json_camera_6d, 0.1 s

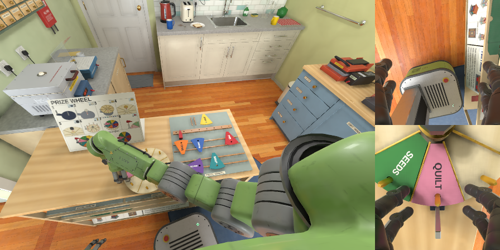R -309 225 713, -1 63 78, 20 76 -61, 79, tips 19 -48 147, 18 47 147, -18 48 146, -18 -47 146. L -432 635 670, -2 62 79, -4 -79 61, 126, tips 18 74 147, 18 -74 147, -18 -74 147, -18 74 147. Base. Head -20 52. Camera 1614, 2 -62 -79
{"right": {"position": [-0.309, 0.225, 0.713], "rotation": [0.980, -0.149, 0.130, 0.197, 0.764, -0.615], "gripper": 0.079, "thumb": [0.019, -0.048, 0.147], "index": [0.018, 0.047, 0.147], "middle": [-0.018, 0.048, 0.146], "ring": [-0.018, -0.047, 0.146]}, "left": {"position": [-0.432, 0.635, 0.670], "rotation": [-0.999, 0.015, -0.043, -0.039, -0.788, 0.615], "gripper": 0.126, "thumb": [0.018, 0.074, 0.147], "index": [0.018, -0.074, 0.147], "middle": [-0.018, -0.074, 0.147], "ring": [-0.018, 0.074, 0.147]}, "base": [0.000, 0.000, 0.000], "head": [-0.348, 0.910]}

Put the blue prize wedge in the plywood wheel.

{"right": {"position": [-0.309, 0.225, 0.712], "rotation": [0.980, -0.149, 0.130, 0.197, 0.763, -0.615], "gripper": 0.079, "thumb": [0.018, -0.048, 0.147], "index": [0.018, 0.048, 0.147], "middle": [-0.018, 0.048, 0.146], "ring": [-0.018, -0.047, 0.147]}, "left": {"position": [-0.432, 0.635, 0.670], "rotation": [-0.999, 0.015, -0.043, -0.038, -0.788, 0.615], "gripper": 0.126, "thumb": [0.018, 0.074, 0.147], "index": [0.018, -0.074, 0.147], "middle": [-0.018, -0.074, 0.147], "ring": [-0.018, 0.074, 0.147]}, "base": [0.000, 0.000, 0.000], "head": [-0.348, 0.910]}
